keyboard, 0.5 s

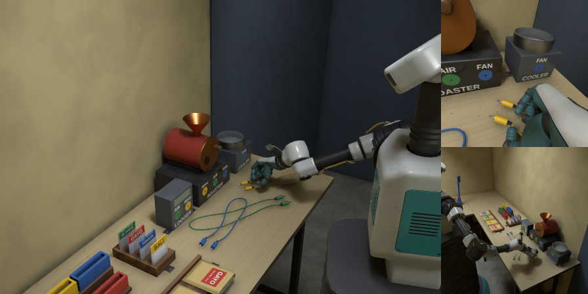R 132 932 1459, -44 88 -16, -35 0 94, 12, tips 18 28 107, 17 66 108, 6 43 75, -10 40 66, -21 39 59. Base. Camera 1782, 0 47 88, 100 0 0

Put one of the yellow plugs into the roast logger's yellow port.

> a14 f16 s4 x1
